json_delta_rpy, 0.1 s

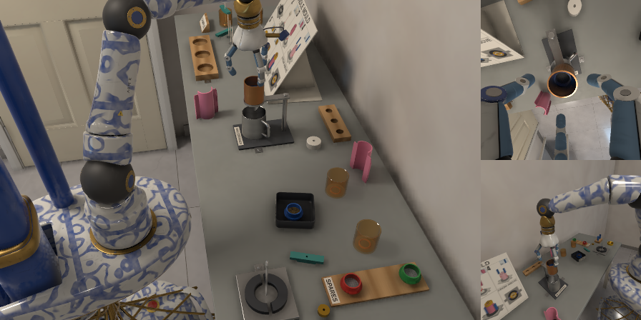R 522 248 1018, 7 4 -100, -88 -47 -8, 92, tips 0 -54 147, 47 27 147, -47 27 146. Base. Camera 57 -747 1707, 28 67 -68, 91 -41 -3

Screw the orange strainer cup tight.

{"arm": {"position": {"x": -7.2, "y": -3.8, "z": 9.2}, "rotation": {"roll": 0.2, "pitch": -5.2, "yaw": 8.5}, "grip": 0.67}}
